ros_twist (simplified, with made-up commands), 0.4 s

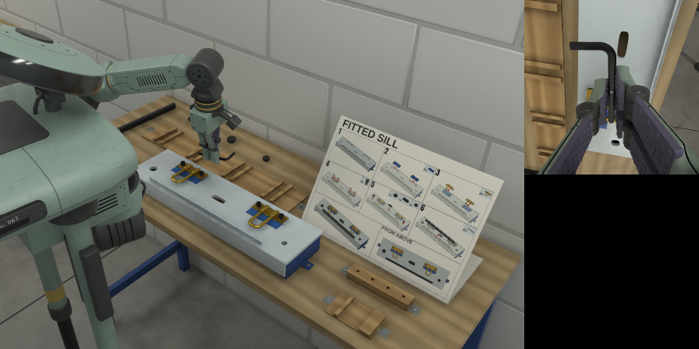R 537 54 195, 9 7 -99, -96 -25 -10, 6. Base. Camera -156 -898 976, 54 60 -59, 75 -67 1

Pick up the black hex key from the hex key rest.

twist: {linear: {x: 0.005, y: 0.219, z: 0.017}, angular: {x: -0.62, y: -0.48, z: 0.28}}
gripper: {position: 0.000}
cmd_vel: {linear: {x: 0.000, y: 0.000}, angular: {z: 0.000}}
